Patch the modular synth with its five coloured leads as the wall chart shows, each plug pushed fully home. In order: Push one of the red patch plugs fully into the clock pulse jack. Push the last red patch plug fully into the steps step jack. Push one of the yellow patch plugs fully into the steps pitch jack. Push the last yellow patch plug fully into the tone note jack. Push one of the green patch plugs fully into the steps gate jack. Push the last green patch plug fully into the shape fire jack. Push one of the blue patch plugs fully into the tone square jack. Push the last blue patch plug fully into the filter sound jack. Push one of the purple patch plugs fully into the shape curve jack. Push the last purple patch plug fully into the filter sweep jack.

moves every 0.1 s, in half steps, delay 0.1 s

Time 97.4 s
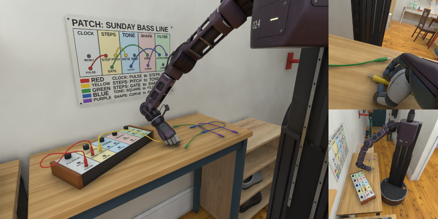C517 R514596438543588518539500408009t515524590i515554591m506537562r492534555l482533550e521505441

Rt499503500i500495500
Ri500495500
Rt499502500i500495500
Rt499497500i500496500
hold
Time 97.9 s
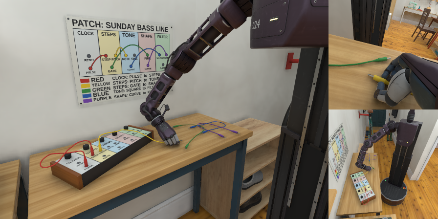C517 R514596438543588518539500408003t515527590i515548591m506537562r492534555l482533550e521505442

Rt500503499i501497499m500500499
Rt500508497i501495497m500500497r500500498l500500498
Rt501511496i502492495l501500498
Rm500500497r500500497
R501498498t500510496i501491495m500500497l501501498
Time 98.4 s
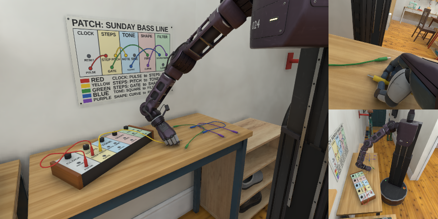C517 R514596438543588518539500408001t516528589i518546591m506537560r492534553l482533548e521505442

R501492498r500500498
R501480498t501511496i499490495m500500497r500500498l500500498
R501466498t501507497i501493497r500500498l500500498
R501454498t501504498i501496498m500500498r500500498
R502444499m500500498r500500498l500500498
